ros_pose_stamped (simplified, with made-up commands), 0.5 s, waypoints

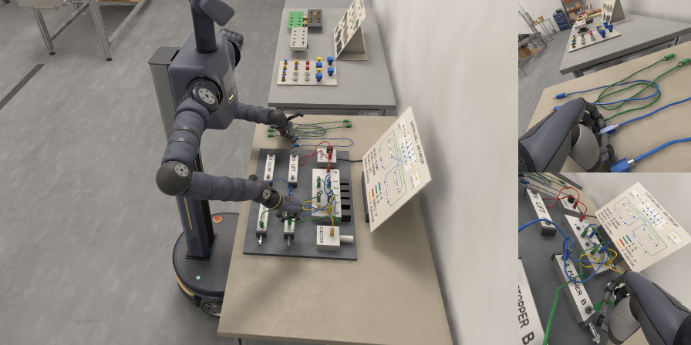R 385 -330 95, 7 -3 -100, 82 57 4, 0, tips 18 38 106, 20 56 107, 7 45 63, -10 43 56, -22 42 51. L 333 263 -2, 35 -1 -94, 18 -98 8, 2, tips 18 -34 106, 19 -58 107, 7 -44 71, -10 -40 63, -21 -39 57. Base. Camera 508 -1379 1250, -16 73 -66, 98 17 -4
right_pose: {position: {x: 0.3850, y: -0.3301, z: 0.0945}, orientation: {x: 0.463, y: 0.886, z: 0.004, w: 0.037}}
right_gripper: {position: 0.0000}
right_thumb: {thumb_x: 0.0175, thumb_y: 0.0376, thumb_z: 0.1058}
right_index: {index_x: 0.0199, index_y: 0.0558, index_z: 0.1073}
right_middle: {middle_x: 0.0066, middle_y: 0.0450, middle_z: 0.0626}
right_ring: {ring_x: -0.0103, ring_y: 0.0427, ring_z: 0.0556}
right_little: {little_x: -0.0220, little_y: 0.0420, little_z: 0.0508}
left_pose: {position: {x: 0.3328, y: 0.2633, z: -0.0022}, orientation: {x: 0.979, y: 0.099, z: 0.178, w: 0.025}}
left_gripper: {position: 0.0021}
left_thumb: {thumb_x: 0.0179, thumb_y: -0.0337, thumb_z: 0.1061}
left_index: {index_x: 0.0190, index_y: -0.0576, index_z: 0.1069}
left_middle: {middle_x: 0.0066, middle_y: -0.0440, middle_z: 0.0712}
left_ring: {ring_x: -0.0097, ring_y: -0.0402, ring_z: 0.0635}
left_little: {little_x: -0.0208, little_y: -0.0389, little_z: 0.0573}
base: {forward: 0.0000, left: 0.0000, turn_left: 0.000}

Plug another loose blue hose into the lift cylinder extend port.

right_pose: {position: {x: 0.3852, y: -0.3299, z: 0.0943}, orientation: {x: 0.463, y: 0.886, z: 0.003, w: 0.035}}
right_gripper: {position: 0.0009}
right_thumb: {thumb_x: 0.0183, thumb_y: 0.0444, thumb_z: 0.1024}
right_index: {index_x: 0.0204, index_y: 0.0491, index_z: 0.1043}
right_middle: {middle_x: 0.0066, middle_y: 0.0443, middle_z: 0.0630}
right_ring: {ring_x: -0.0097, ring_y: 0.0414, ring_z: 0.0565}
right_little: {little_x: -0.0214, little_y: 0.0410, little_z: 0.0517}
left_pose: {position: {x: 0.3326, y: 0.2629, z: 0.0246}, orientation: {x: 0.979, y: 0.098, z: 0.177, w: 0.026}}
left_gripper: {position: 0.0000}
left_thumb: {thumb_x: 0.0190, thumb_y: -0.0428, thumb_z: 0.1023}
left_index: {index_x: 0.0203, index_y: -0.0499, index_z: 0.1036}
left_middle: {middle_x: 0.0066, middle_y: -0.0441, middle_z: 0.0662}
left_ring: {ring_x: -0.0096, ring_y: -0.0401, ring_z: 0.0586}
left_little: {little_x: -0.0206, little_y: -0.0393, little_z: 0.0536}
base: {forward: 0.0003, left: 0.0000, turn_left: 0.000}
